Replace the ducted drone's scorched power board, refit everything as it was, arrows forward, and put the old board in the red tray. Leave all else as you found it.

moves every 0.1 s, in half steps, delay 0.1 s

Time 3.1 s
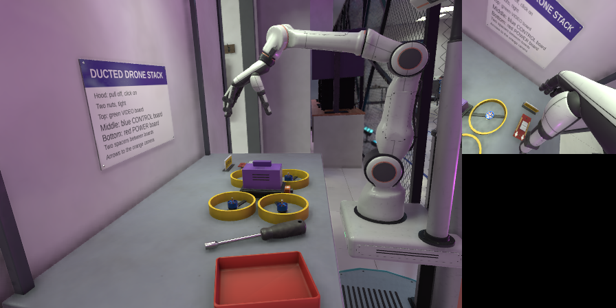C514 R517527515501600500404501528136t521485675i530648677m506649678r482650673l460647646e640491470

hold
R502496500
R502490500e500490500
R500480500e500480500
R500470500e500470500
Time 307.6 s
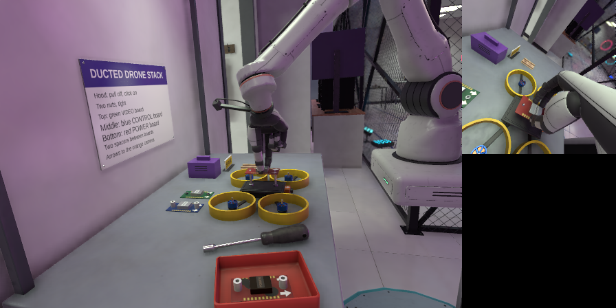C514 R522563455499600502531499595028t521542677i534590678m509592678r486561579l469559572e599438433

R504500501
hold
hold
hold
R502508502
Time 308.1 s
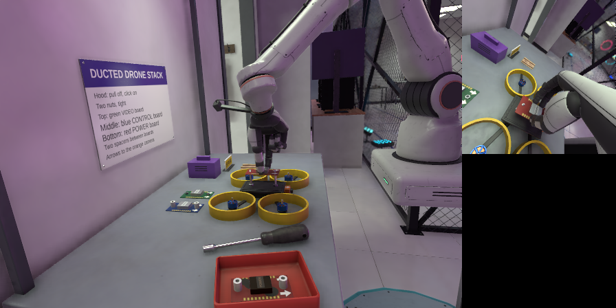C514 R523563455499600501531499595028t521542677i534590678m509592678r486561579l469559572e599438433

R502518502
R502524500
R502526500
R502528500
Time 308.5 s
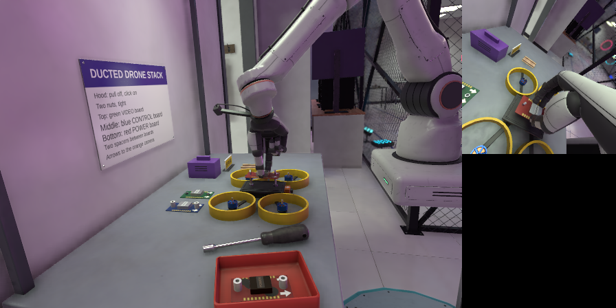C514 R522568455499600501531499595028t521542677i534590678m509592678r486561579l469559572e596439433

R502526502
R502518502
R504510503
R504504501
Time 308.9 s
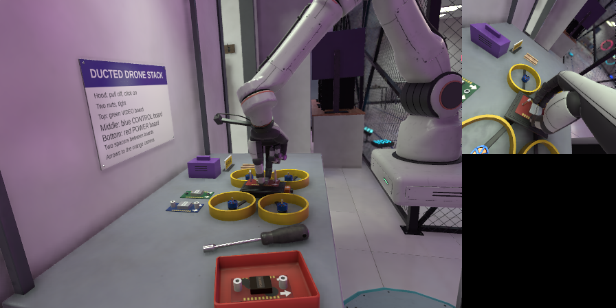C514 R522573455499600501531499595028t521542677i534590678m509592678r486561579l469559572e594441432

R502500500
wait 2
Rt503512497i499495499m500496499
Rt501504499i500498500m500499500
Rt500499500i500501500m500501500
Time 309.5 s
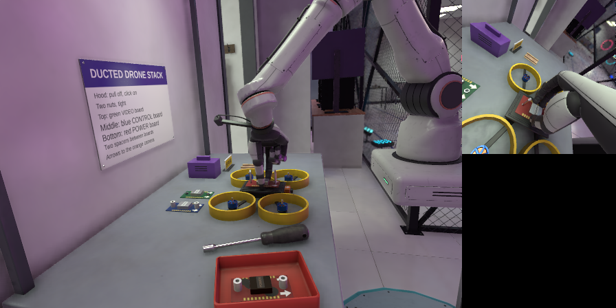C514 R522573455499600501531499595029t521542677i534591678m509592678r486561579l469559572e594441432

Rt500498500i500501500m500501500
R502498500t500498500i500502500m500502500
Rt500497500i500503500m500503500
Rt500496500i500505500m500504500
Rm500502500
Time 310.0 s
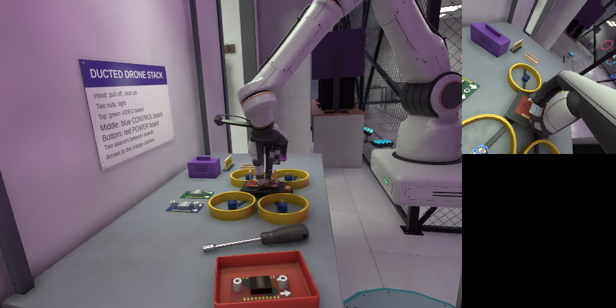C514 R522573455499600501531499595034t521538677i534593678m509595678r486561579l469559572e594441432

Ri500502500r500500501l500500501
R504494503t500498500r500499502l500499502
R504482503t500499500i500499500r500498503l501498503
R502464500t501500500r500497505l501498504
